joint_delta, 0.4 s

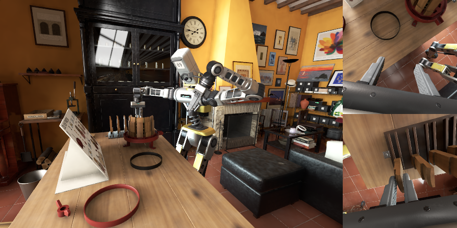R joints 99 74 -93 121 -85 93 -24, 359 -307 142, 0 0 -100, 95 -33 0, 15. L joints 144 76 -120 100 -56 89 -39, 404 332 306, 20 -43 -88, -91 -42 0, 62. Torso joints 414. Base. Camera 998 864 425, -64 -74 -20, -76 65 2

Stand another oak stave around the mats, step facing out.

R508499509498510513501485 L500501500500500500500500
